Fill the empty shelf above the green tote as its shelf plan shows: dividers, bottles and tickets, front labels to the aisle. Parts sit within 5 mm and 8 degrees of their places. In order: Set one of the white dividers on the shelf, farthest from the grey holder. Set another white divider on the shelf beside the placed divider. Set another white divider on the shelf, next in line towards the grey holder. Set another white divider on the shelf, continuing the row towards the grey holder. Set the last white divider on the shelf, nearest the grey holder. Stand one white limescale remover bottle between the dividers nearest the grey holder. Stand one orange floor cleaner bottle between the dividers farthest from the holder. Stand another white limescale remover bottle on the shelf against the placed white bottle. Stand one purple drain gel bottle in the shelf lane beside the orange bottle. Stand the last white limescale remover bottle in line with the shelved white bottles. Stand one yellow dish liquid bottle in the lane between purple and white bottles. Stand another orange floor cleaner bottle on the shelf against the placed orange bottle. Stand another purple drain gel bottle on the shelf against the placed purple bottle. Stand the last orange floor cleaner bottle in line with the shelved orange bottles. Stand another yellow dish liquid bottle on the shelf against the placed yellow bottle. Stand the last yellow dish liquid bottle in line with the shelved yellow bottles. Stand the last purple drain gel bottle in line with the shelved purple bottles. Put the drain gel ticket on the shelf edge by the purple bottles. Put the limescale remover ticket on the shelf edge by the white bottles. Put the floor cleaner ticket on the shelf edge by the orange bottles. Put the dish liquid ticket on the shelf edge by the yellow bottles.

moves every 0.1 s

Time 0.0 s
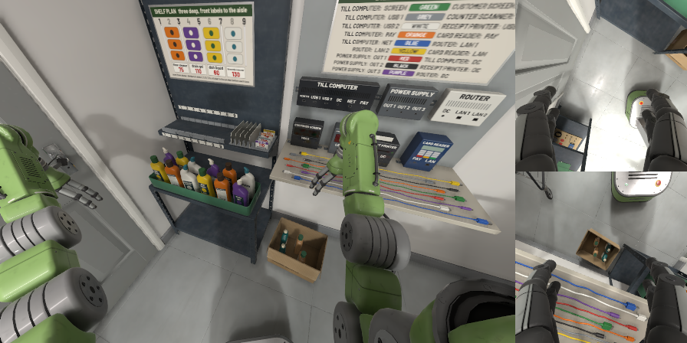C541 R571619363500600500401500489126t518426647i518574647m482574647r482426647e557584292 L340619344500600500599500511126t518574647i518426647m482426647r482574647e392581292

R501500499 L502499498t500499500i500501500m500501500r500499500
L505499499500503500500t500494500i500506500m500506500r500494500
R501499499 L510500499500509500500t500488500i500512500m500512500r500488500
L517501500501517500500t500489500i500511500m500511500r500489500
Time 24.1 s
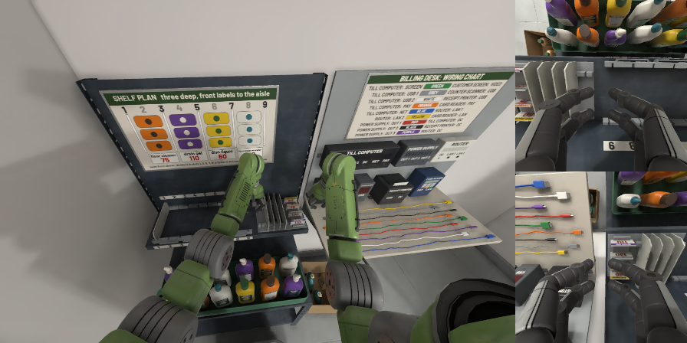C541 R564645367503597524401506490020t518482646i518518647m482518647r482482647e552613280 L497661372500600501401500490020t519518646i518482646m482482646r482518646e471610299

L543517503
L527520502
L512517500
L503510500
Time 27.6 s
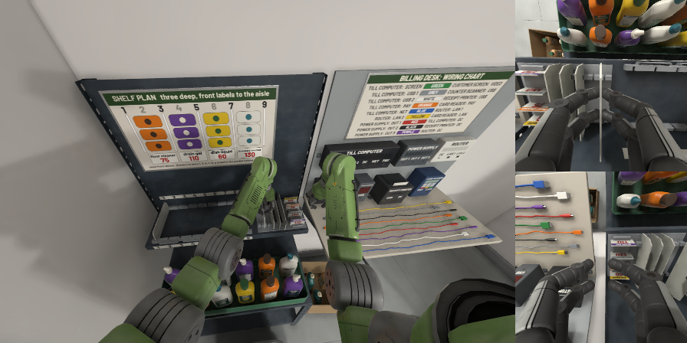C541 R563645367503597524401506490020t518482646i518518647m482518647r482482647e551613280 L502663370500600502401501489000t519505645i518493645m482493645r482506645e473612297

L438492486
L433495489
L432498490
L433498491
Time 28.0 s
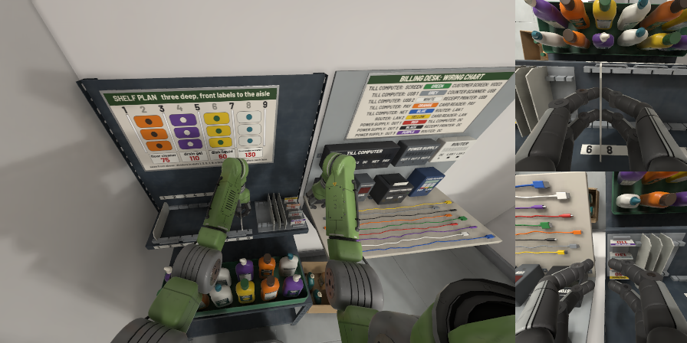C541 R564645367503597524401506490020t518482646i518518647m482518647r482482647e552613280 L477660365501600502401501489000t519505645i518493645m482493645r482506645e461617291

L433499491
L432499492
L432500492
L432501492
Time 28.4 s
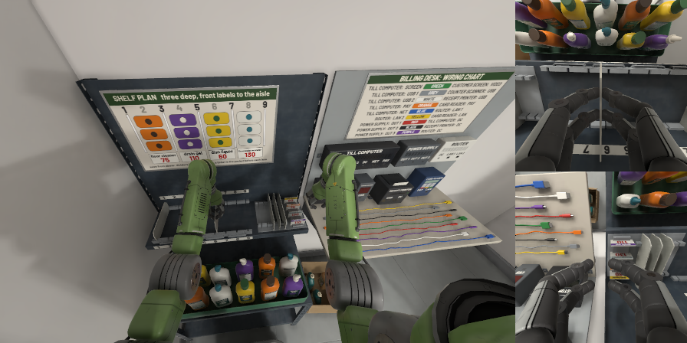C541 R564645367503597524401506490020t518482646i518518647m482518647r482482647e552613280 L449660363501600502401501489000t519505645i518493645m482493645r482506645e449619287

L433502492
L434503494
L436505497
L444510500
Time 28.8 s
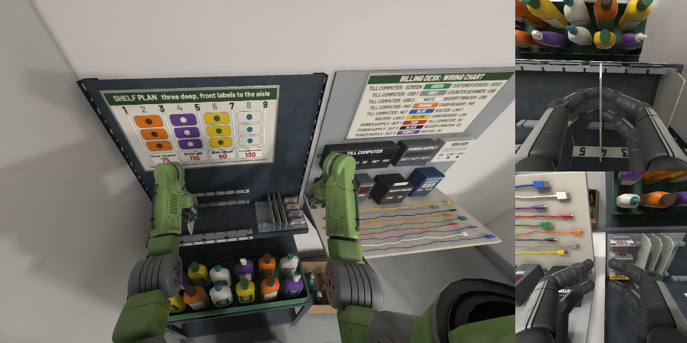C541 R564645367503597524401506490020t518482646i518518647m482518647r482482647e552613280 L422662361501600501401501489000t519505645i518493645m482493645r482506645e437618287

L459515503
L475516504501500501500
L489512502
L498506500
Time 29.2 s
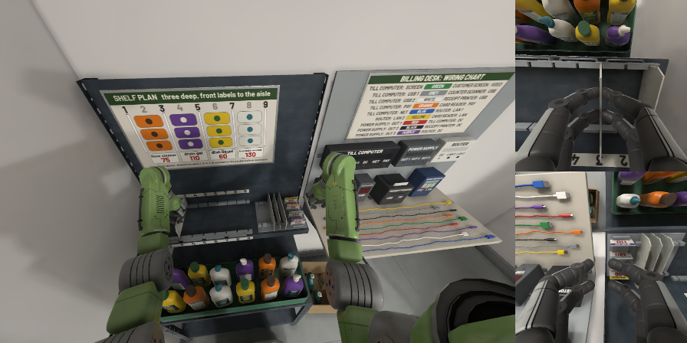C541 R564645367503597524401506490020t518482646i518518647m482518647r482482647e552613280 L409668362501600501401501489000t519505645i518493645m482493645r482506645e432619289

L501501499
hold
hold
hold
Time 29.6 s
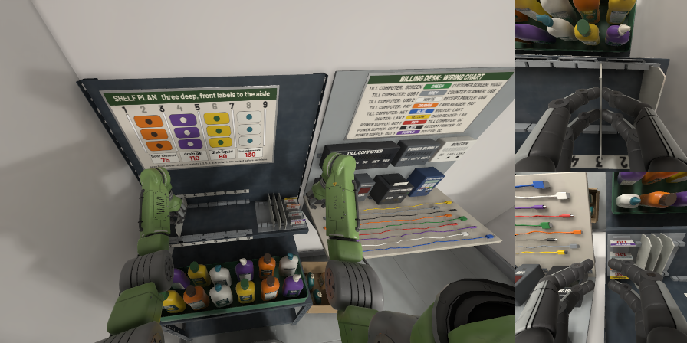C541 R564645367503597524401506490020t518482646i518518647m482518647r482482647e552613280 L409669362500600501401500489000t519505645i518493645m482493645r482506645e432620289

L500500499
hold
hold
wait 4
L502499500
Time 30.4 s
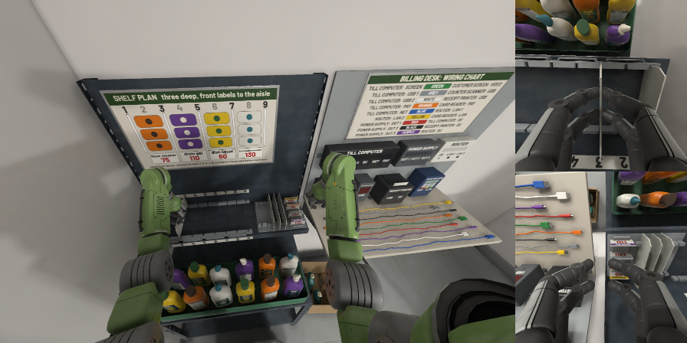C541 R564645367503597524401506490020t518482646i518518647m482518647r482482647e552613280 L409669362500600501401500489000t519505645i518493645m482493645r482506645e432620288

hold
hold
hold
L501502500501501500500
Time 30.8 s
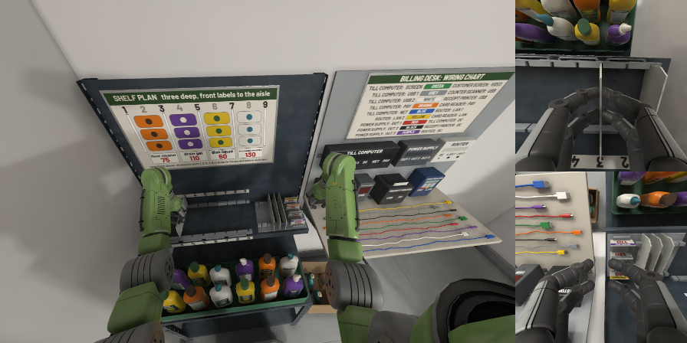C541 R564645367503597524401506490020t518482646i518518647m482518647r482482647e552613280 L409669362500600502401500489000t519505645i518493645m482493645r482506645e432620289

L500505502502502500500m500529482
L500509501
L500511499
L500514499500501500500
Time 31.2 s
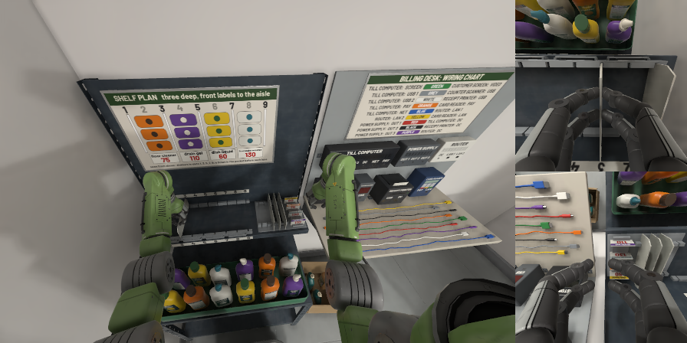C541 R564645367503597524401506490020t518482646i518518647m482518647r482482647e552613281 L409673363500600503400500491000t519505645i518493645m482493645r482506645e432622289

L501513499
L501508499500500500500
hold
L500500499500500500500
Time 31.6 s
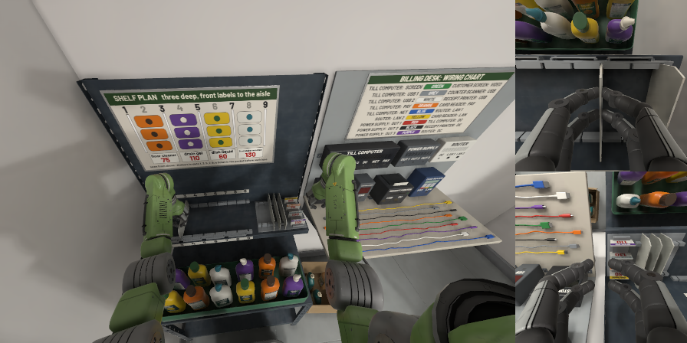C541 R564645367503597524401506490020t518482646i518518647m482518647r482482647e552613281 L410676363500600502400500491000t519505645i518493645m482493645r482506645e432623288

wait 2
Lt500485492i500524487m500523488r500477487
L500499499t500495498i500509497m500508497r500492497
Lt500501500i500499500m500499500r500501500
Lt500501500
Lt500501499i500499499m500499499r500501499
Lt500502499i500498499m500498499r500502499
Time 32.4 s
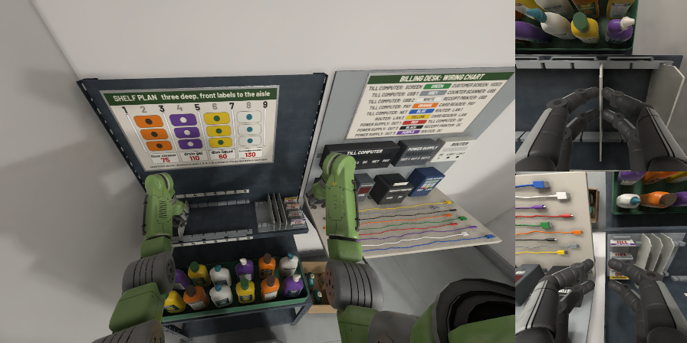C541 R564645367503597524401506490020t518482646i518518647m482518647r482482647e552613281 L409676363500600502400500491001t519508646i518490646m482491646r482508646e432623288

Lt500506500i500494500m500494500r500506500
Lt500510501i500491501m500491501r500509501
Lt500508501i500494501m500493501
hold
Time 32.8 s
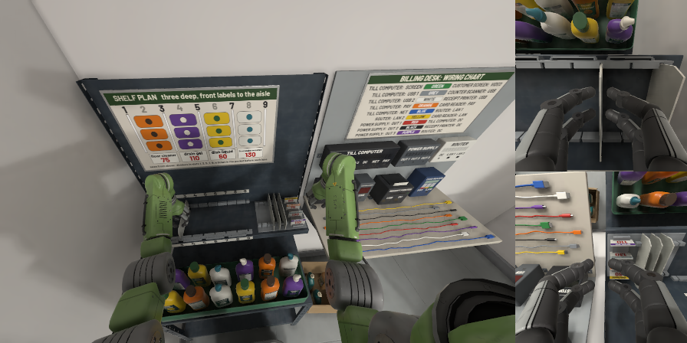C541 R564645367503597524401506490020t518482646i518518647m482518647r482482647e552613280 L409676363500600502400500491018t519517646i518483646m482484646r482516646e432623288

L501498499
L501490499
L501481499
L504473499
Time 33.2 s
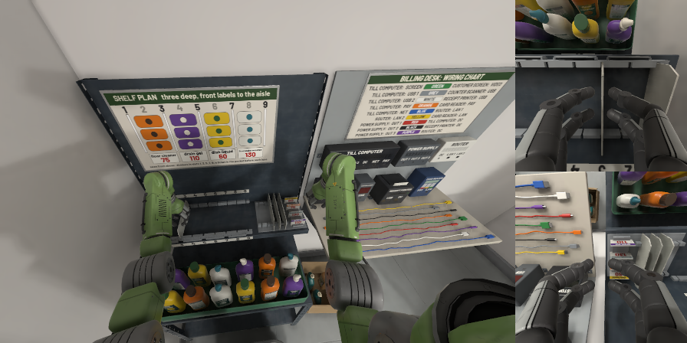C541 R564645367503597524401506490020t518482646i518518647m482518647r482482647e552613280 L410673363500600503400500491019t519518646i518483646m482482646r482518646e432622288

L509470499
L524474501
L540480503
L553487504500500500500
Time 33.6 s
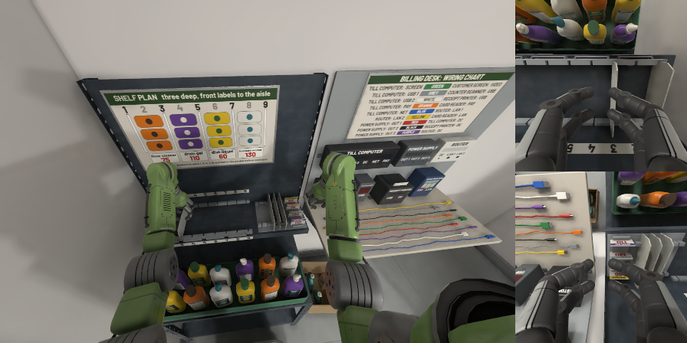C541 R564645367503597524401506490020t518482646i518518647m482518647r482482647e552613280 L419662364500600503400500491019t519518646i518483646m482482646r482518646e437618289

L560492505501499500500
L563496505
L563498505
L562498505501500499500
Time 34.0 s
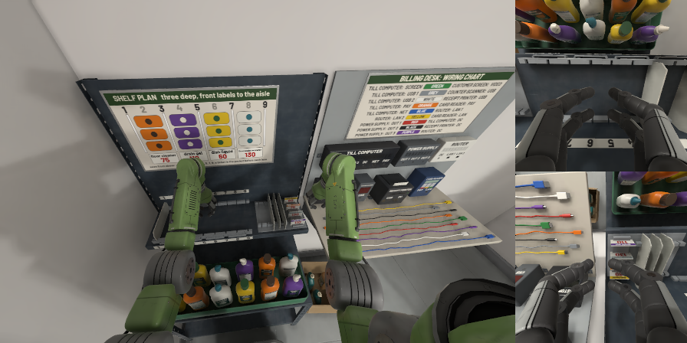C541 R564645367503597524401506490020t518482646i518518647m482518647r482482647e552613280 L445660367499600504400500491019t519518646i518483646m482482646r482518646e447619290

L562498505
L562499504502500500500
L562500504
L562500505
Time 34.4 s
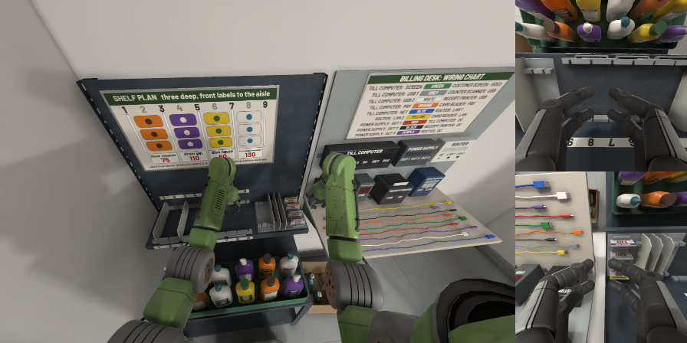C541 R564645367503597524401506490020t518482646i518518647m482518647r482482647e552613280 L468660369499600505400499490019t519518646i518483646m482482646r482518646e459619292

L562500505502500499500
L561501505
L561501505502499499500
L559504504
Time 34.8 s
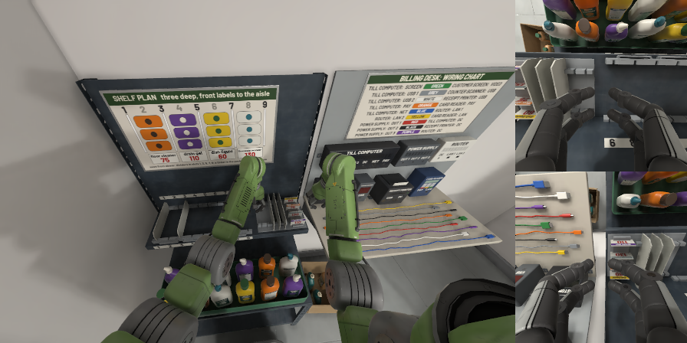C541 R564645367503597524401506490020t518482646i518518647m482518647r482482647e552613280 L497661372499600507401499490019t519518646i518483646m482482646r482518646e472614297

L555509503502500499500
L542514503
L528517502
L513514500
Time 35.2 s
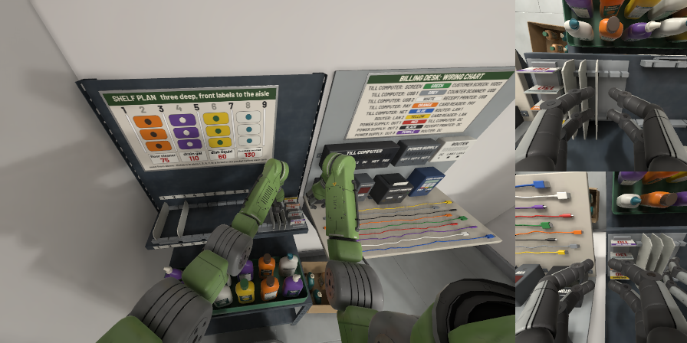C541 R563645367503597524401506490020t518482646i518518647m482518647r482482647e551613280 L516667373499600507401499489019t519518646i518483646m482482646r482518646e481609300

L503509500
L498505499
hold
hold
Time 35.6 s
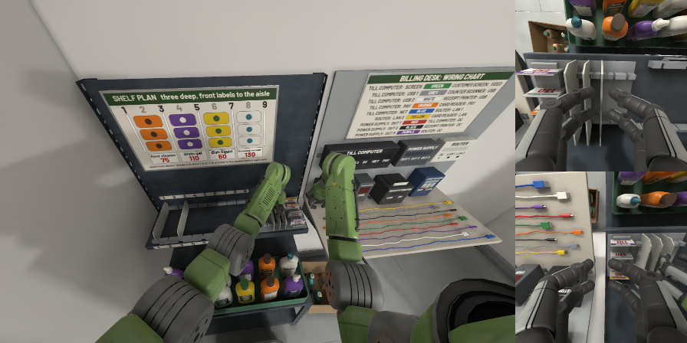C541 R563645367503597524401506490020t518482646i518518647m482518647r482482647e551613280 L517670374499600508401500490019t519518646i518483646m482482646r482518646e482609300

hold
L499499499
hold
hold
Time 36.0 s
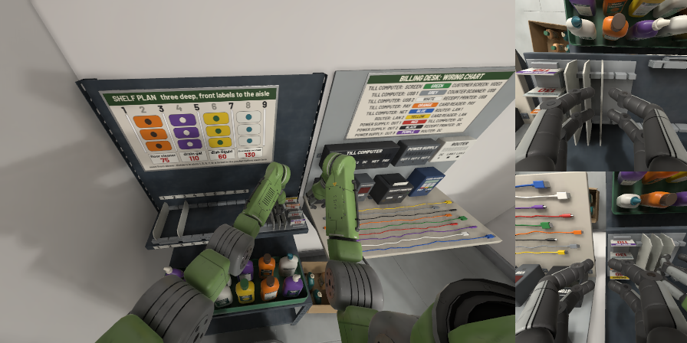C541 R563645367503597524401506490020t518482646i518518647m482518647r482482647e551613280 L517670374499600508401500490019t519518646i518483646m482482646r482518646e482609300

hold
L498499498
L497498498
hold
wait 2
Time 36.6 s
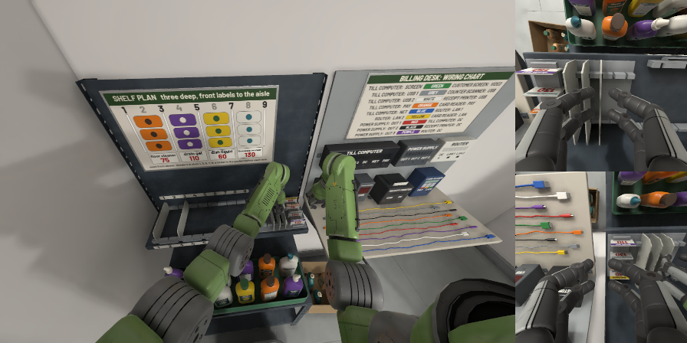C541 R563645367503597524401506490020t518482646i518518647m482518647r482482647e551613280 L517669374499600508401500490019t519518646i518483646m482482646r482518646e482610300

L498505498t500496500i500504500m500504500r500496500
L497511499501499500500
L497513499t500496500i500504500m500504500r500496500
L498511499t500496500i500504500m500504500r500495500
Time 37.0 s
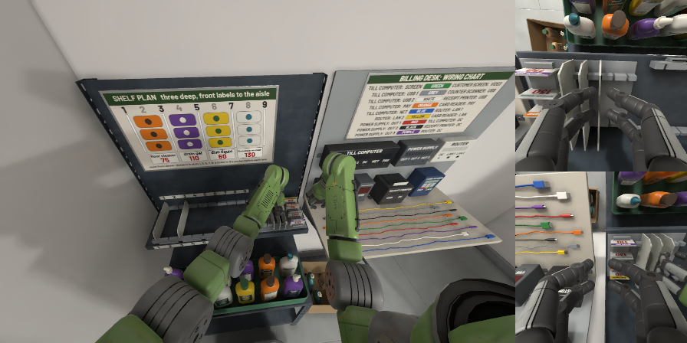C541 R563645367503597524401506490020t518482646i518518647m482518647r482482647e551613280 L516672374499600509401500489013t519514646i518486646m482485646r482515646e481611299

L499507498500500500500t500496500i500504500m500504500
L500503499t500496500i500504500m500504500r500495500
L500501498t500496500i500504500m500505500r500495500
Lt500496500i500504500m500505500r500495500
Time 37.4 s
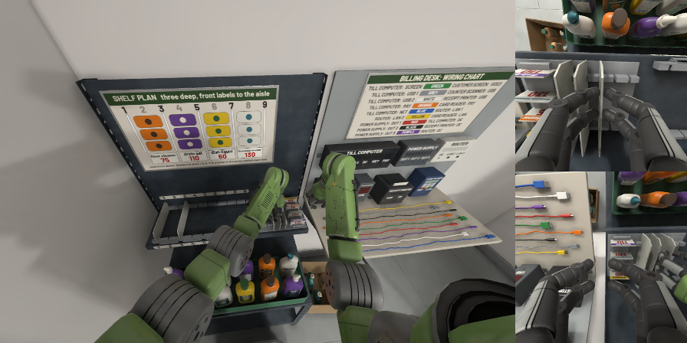C541 R563645367503597524401506490020t518482646i518518647m482518647r482482647e551613280 L517675374499600509401500489002t519509646i518491646m482490646r482509647e482610300

Lt500496500i500499500m500505500r500495500
L499498498t500497499i500505498m500506498r500494498
L499491498t500488494i500518491m500518490r500482490
L499481498t500481488i500530482m500529481r500471481
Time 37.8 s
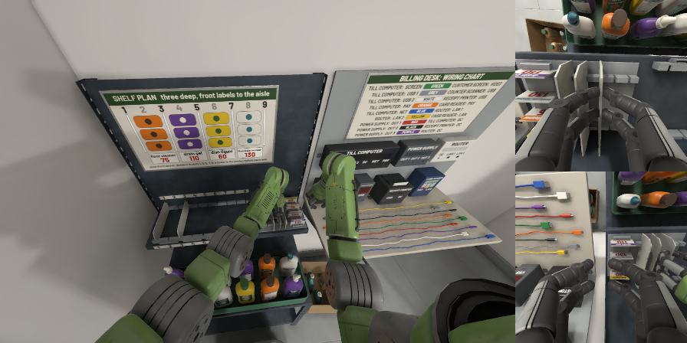C541 R563645367503597524401506490020t518482646i518518647m482518647r482482647e551613280 L517674374499600509401500489000t519507646i518492646m482492647r482507647e482611299

L495474497t500479487i500531480m500532479r500469479
L489474494m500531480
L474479489
L459484486499500500500
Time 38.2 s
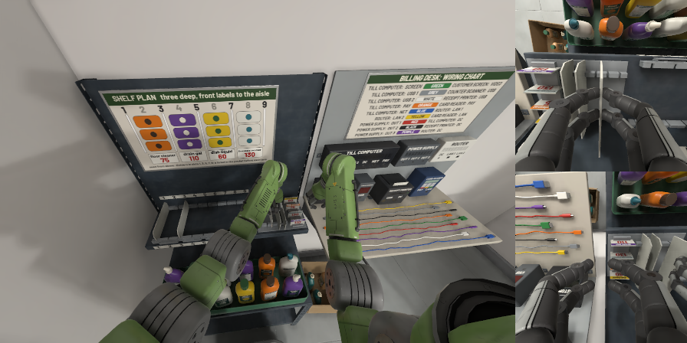C541 R563645367503597524401506490020t518482646i518518647m482518647r482482647e551613280 L514665373499600509401500489000t519506645i518493645m482493646r482506646e479613297

L445491486i500530481
L438495489
L435498491
L436499492
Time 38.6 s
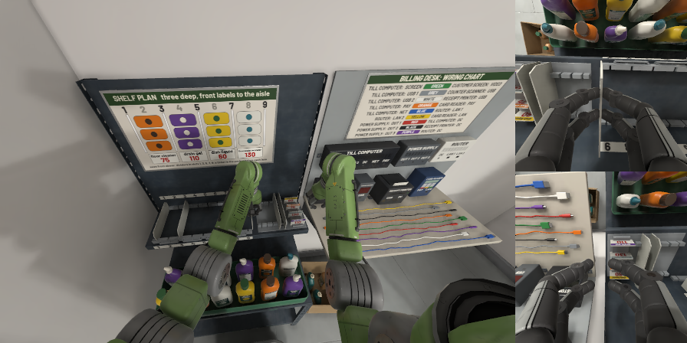C541 R563645367503597524401506490020t518482646i518518647m482518647r482482647e552613280 L489662368500600509401501489000t519506645i518493645m482493646r482506646e466621291

L436500492
L436500492
L435500492
L435501493
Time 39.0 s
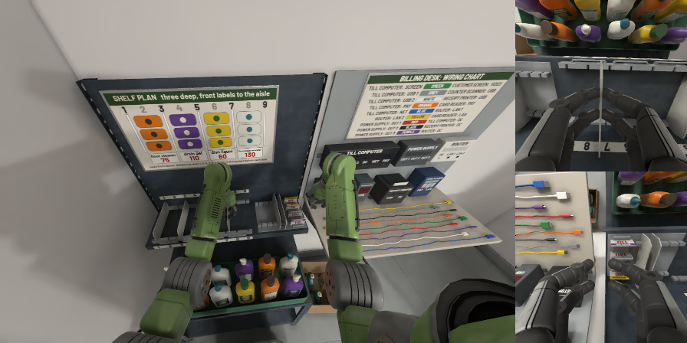C541 R564645367503597524401506490020t518482646i518518647m482518647r482482647e552613280 L462662365500600509401501489000t519506645i518493645m482493646r482506646e454625286

L437503495
L442506498
Re500501502 L455511501500500501500e483497500
L470514503
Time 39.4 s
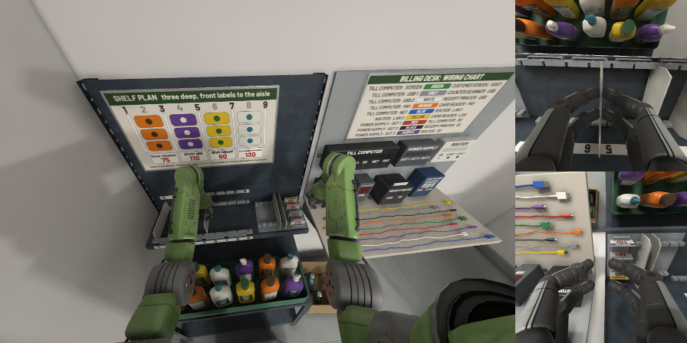C541 R564646367503597524401506490020t518482646i518518647m482518647r482482647e552614281 L439665364500600508401501489000t519506645i518493645m482493646r482506646e445625285

L485512502
L494508500
L499502499501500501500
hold
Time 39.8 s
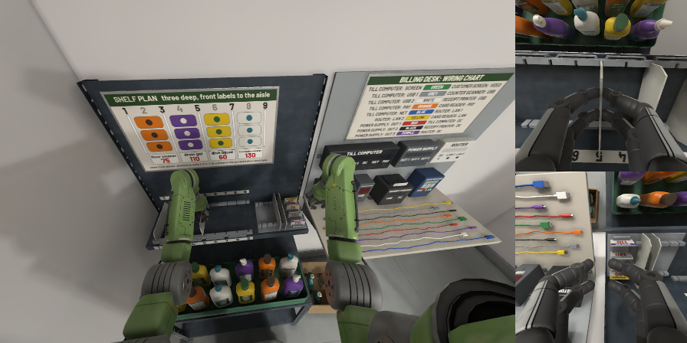C541 R564646367503597524401506490020t518482646i518518647m482518647r482482647e552614280 L435670365499600508401500489000t519506645i518493645m482493646r482506646e443626285

L501499499
hold
hold
hold
hold
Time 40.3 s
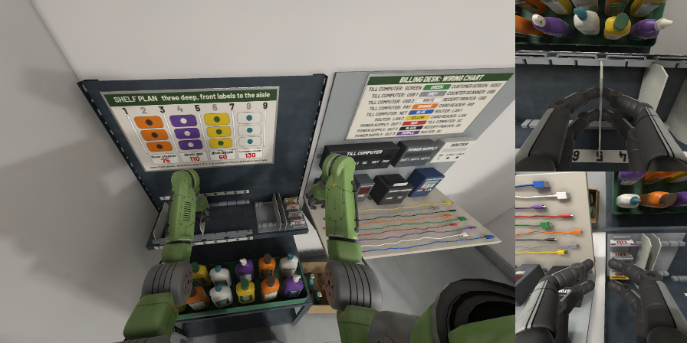C541 R564646367503597524401506490020t518482646i518518647m482518647r482482647e552614280 L435670365499600509401500489000t519506645i518493645m482493646r482506646e444627285

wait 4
L501500499
hold
hold
hold
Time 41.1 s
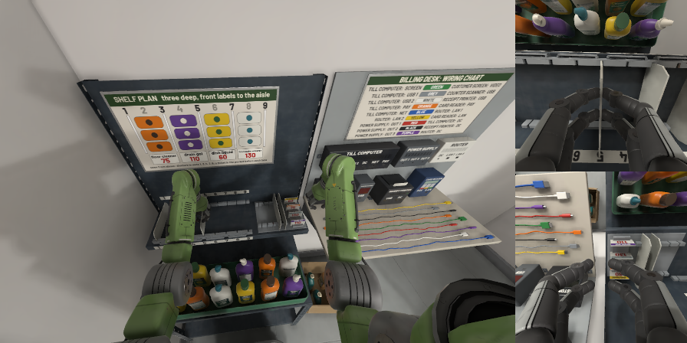C541 R564646367503597524401506490020t518482646i518518647m482518647r482482647e552614280 L435670365499600508401500489000t519506645i518493645m482493646r482506646e444627285

L499502501
L499506502501500501500
L499510502
L500513500
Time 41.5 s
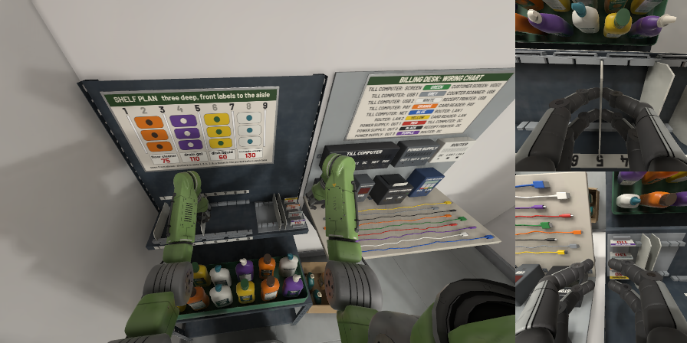C541 R564646367503597524401506490020t518482646i518518647m482518647r482482647e552614281 L435673366498600509401499489000t519506645i518493645m482493646r482506646e444627286

L500514499500500500500
L500515499
L500510499
L500503499500500500500
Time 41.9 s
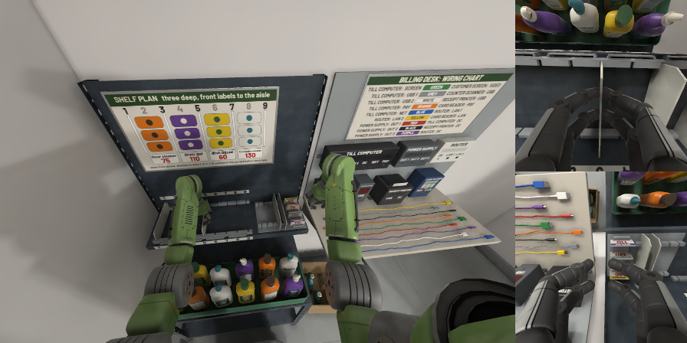C541 R564646367503597524401506490020t518482646i518518647m482518647r482482647e552614281 L435678366498600509401499489000t519506645i518493645m482493646r482506646e444629285

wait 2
Lt500485492i500524487m500524486r500477487
L500501499t500495497i500509496m500509496r500492496
Lt500501500i500499500m500499500r500501500
Lt500501500
Lt500501500i500498500m500498500r500501500
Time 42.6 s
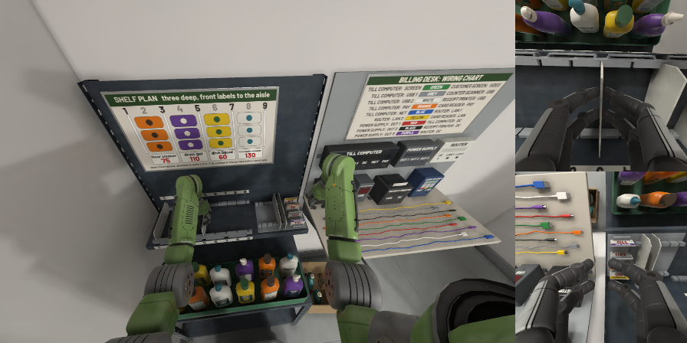C541 R564646367503597524401506490020t518482646i518518647m482518647r482482647e552614281 L435678367498600509401499489000t519508646i518492646m482491646r482508646e444629285

Lt500502500i500498500m500498500r500501500
Lt500506500i500494500m500494500r500506500
Lt500509500i500491500m500492500r500510500
Li500493500r500508500
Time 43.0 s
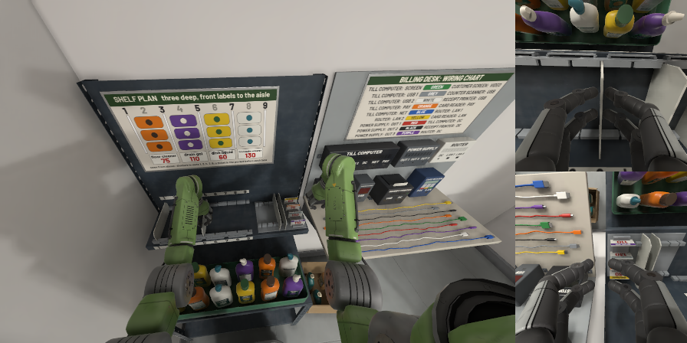C541 R564646367503597524401506490020t518482646i518518647m482518647r482482647e552614280 L435678366498600508401499489012t519514646i518486646m482486646r482513646e444629285

Lt500504501i500496501
R499500499 L500497499
R492504501499500500500 L500490499
R482508503497500500500 L500482499
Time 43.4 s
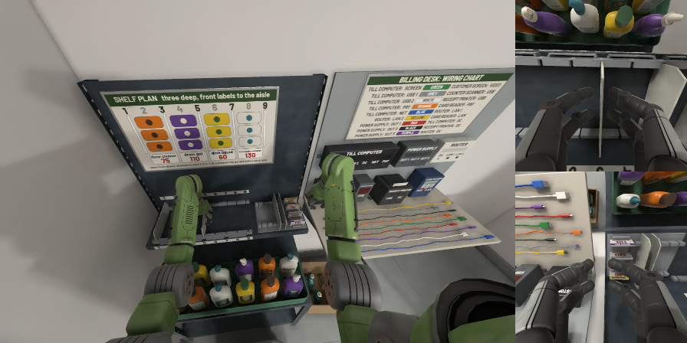C541 R562647367503597523401506490020t518482646i518518647m482518647r482482647e551614281 L435677366498600508401499489020t519518647i518482646m482483646r482518646e444629285

R470514505495500501500 L500480497
R460519507493500501500 L500484492
R452524509492500501500 L501494481499501500500
R448525510492500501500 L502504470
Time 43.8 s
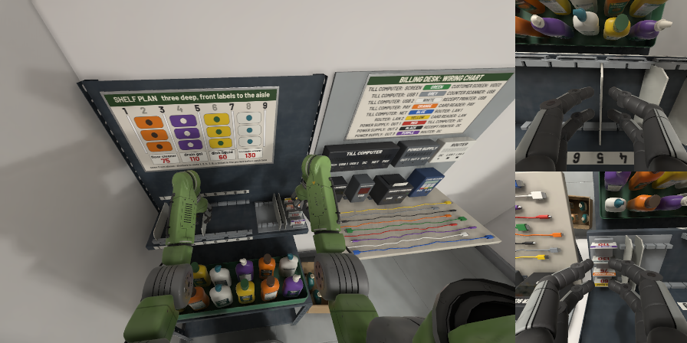C541 R550653370502599515401504490020t518482646i518518647m482518647r482482647e546614287 L435670364498600509401499489020t519518647i518482647m482483646r482518646e444628283

R448526509492500502500 L503516459499502499500
R453525508493500502500 L503525452498501500500
R464523506496500502500 L499531452498500500500
R476520504498500501500 L494534459498499499500
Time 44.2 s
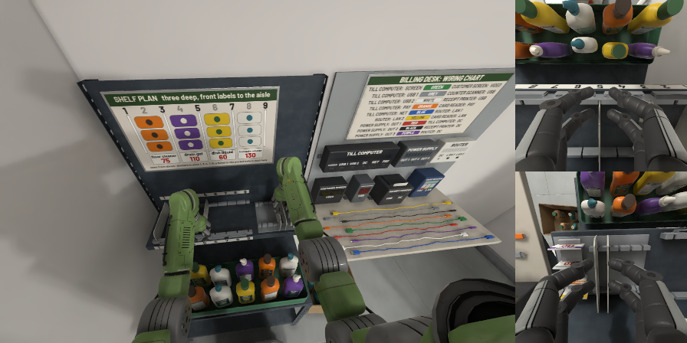C541 R528666374501600503401501489020t518482646i518518647m482518647r482482647e539614296 L436680345498600507400499491020t519518647i518482647m482483646r482518646e446637266

R487515501499500501500 L488536469498498499500
R495509500 L484536479
R500504500 L486529487
L491519492
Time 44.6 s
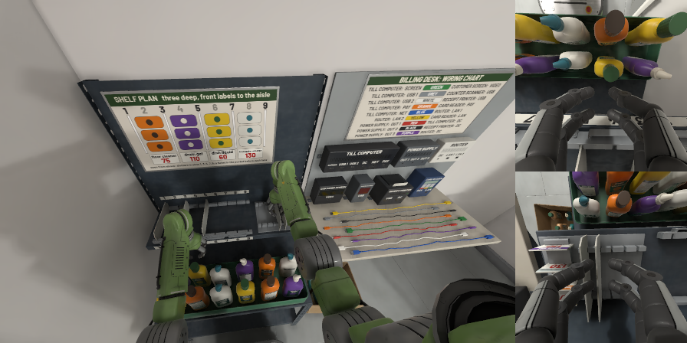C541 R524670375500600501401500489020t518482646i518518647m482518647r482482647e538616298 L431693336499600505401500489020t519518647i518482647m482483646r482518646e445643257

L496509495
hold
hold
L500499499
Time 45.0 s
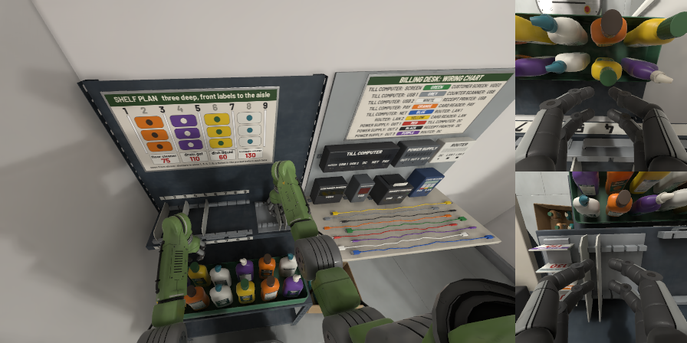C541 R524670375500600502401500489020t518482646i518518647m482518647r482482647e538616298 L429696335499600506401500489020t519518647i518482647m482483646r482518646e445643256

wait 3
R501500499
hold
hold
R501499499
hold
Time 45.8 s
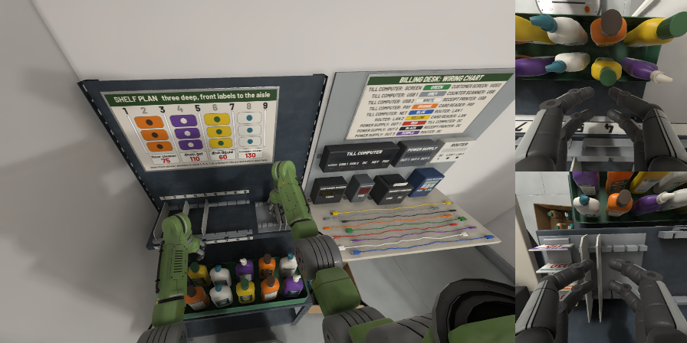C541 R525671375500600502401500489020t518482646i518518647m482518647r482482647e538616298 L429696334499600505401500489020t519518647i518482647m482483646r482518646e445643256

R501502499t500504500i500495500m500495500r500505500
R502507499
R502511499t500504500i500495500m500495500r500505500
R502511499t500504500i500495500m500495500r500505500
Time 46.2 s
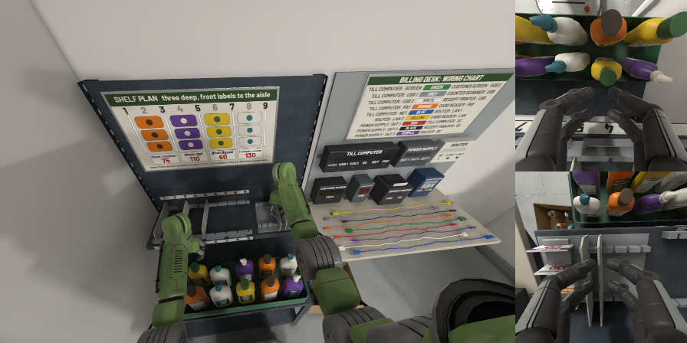C541 R525673375500600502401500489012t518486646i518514647m482514647r482486647e538617298 L429696334499600505401500489020t519518647i518482647m482483646r482518646e445643256

R501508499t500504500i500495500m500495500r500505500
R501505499t500504500i500495500m500495500r500505500
Rt500504500i500495500m500495500r500505500
R500501498t500504500i500495500m500495500r500505500
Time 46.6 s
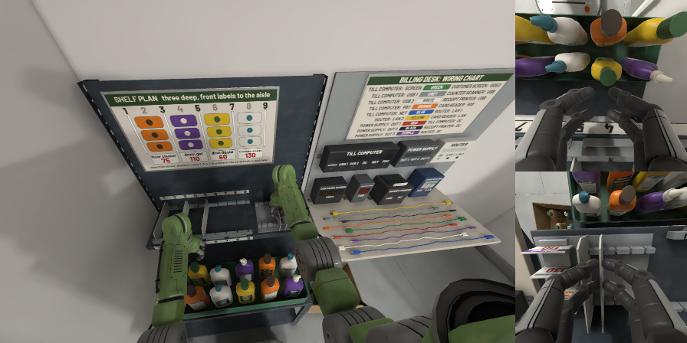C541 R525676375500600502401500490002t518491646i518509647m482509647r482491647e538618298 L429696335499600505401500489020t519518647i518482647m482483646r482518646e445643256

Rt500504501i500499500m500499500r500500499
Rt500507497i500487494m500487494r500512494
R500495498t500515491i500475485m500475485r500524486
R500485498t500522486i500467478m500467478r500533479
